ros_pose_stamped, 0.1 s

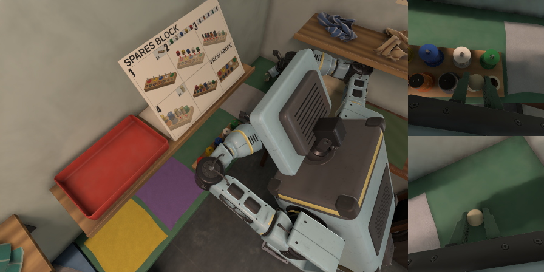R 539 -565 37, 53 -14 -84, -26 -96 0, 26. L 464 -98 86, 57 -15 -81, -25 -97 1, 26. Base. Camera 235 456 969, 35 -41 -84, -82 -57 -6
right_pose: {position: {x: 0.5391, y: -0.5651, z: 0.0366}, orientation: {x: 0.950, y: -0.128, z: 0.282, w: 0.038}}
right_gripper: {position: 0.0259}
left_pose: {position: {x: 0.4644, y: -0.0980, z: 0.0862}, orientation: {x: 0.943, y: -0.118, z: 0.308, w: 0.042}}
left_gripper: {position: 0.0259}
base: {forward: 0.0000, left: 0.0000, turn_left: 0.000}

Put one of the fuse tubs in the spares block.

right_pose: {position: {x: 0.5390, y: -0.5653, z: 0.0367}, orientation: {x: 0.950, y: -0.127, z: 0.282, w: 0.038}}
right_gripper: {position: 0.0147}
left_pose: {position: {x: 0.4660, y: -0.0974, z: 0.0779}, orientation: {x: 0.944, y: -0.118, z: 0.306, w: 0.042}}
left_gripper: {position: 0.0152}
